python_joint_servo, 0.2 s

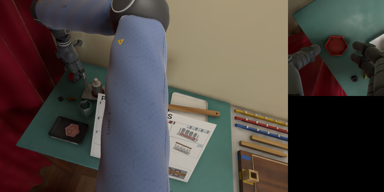R joints 109 -5 -125 75 -59 28 -64, 841 175 871, 0 0 -100, -57 -82 0, 70, tips 0 -47 177, 15 46 178, -15 46 178. Torso joints 629. Base. Camera 285 -190 1608, 56 -2 -83, 16 -98 13
arm.servo_j([1.909, -0.081, -2.181, 1.306, -1.024, 0.483, -1.112])
arm.gripper.move(0.070)
arm.move_thumb(0.000, -0.047, 0.177)
arm.move_index(0.015, 0.046, 0.178)
arm.move_middle(-0.015, 0.046, 0.178)
torso.move(0.629)
base.move(0.000, 0.000, 0.000)

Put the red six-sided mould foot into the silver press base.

arm.servo_j([1.904, -0.086, -2.186, 1.305, -1.018, 0.474, -1.121])
arm.move_middle(-0.015, 0.045, 0.178)
